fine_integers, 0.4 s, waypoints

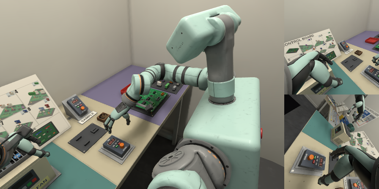R 429 79 109, 13 -6 -99, 48 88 1, 70, tips 13 -2 104, 20 81 105, 5 80 105. L 481 332 217, -9 -52 -85, -99 17 0, 32, tips 13 -9 104, 13 -70 105, 5 -37 62. Base. Camera 94 417 564, 46 -71 -54, -85 -53 -2
42854,7919,10905,7445,29015,-429,6961,1289,-167,10449,1999,8069,10548,529,8038,10519,48067,33226,21740,17187,-20448,4925,3183,1271,-898,10433,1252,-7005,10546,534,-3676,6209,0,0,0

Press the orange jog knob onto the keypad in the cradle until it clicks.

46456,4365,14426,7035,27228,-1064,6960,1298,-119,10448,1993,8022,10539,522,8001,10515,48058,33234,21743,17190,-20449,4925,3171,1281,-879,10432,1277,-7006,10494,528,-3671,6230,-10,8,5
